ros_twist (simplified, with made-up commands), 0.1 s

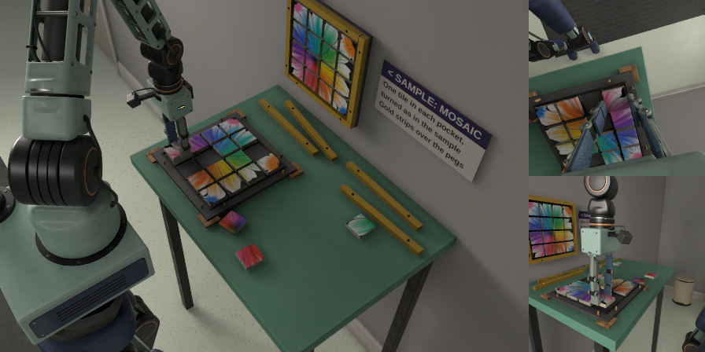R 351 269 53, 1 1 -100, 0 100 1, 46. Base. Camera -58 -628 1035, 39 53 -75, 80 -60 0

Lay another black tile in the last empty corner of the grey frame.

twist: {linear: {x: 0.004, y: 0.002, z: -0.040}, angular: {x: 0.04, y: -0.04, z: -0.01}}
gripper: {position: 0.037}
cmd_vel: {linear: {x: 0.000, y: 0.000}, angular: {z: 0.00}}
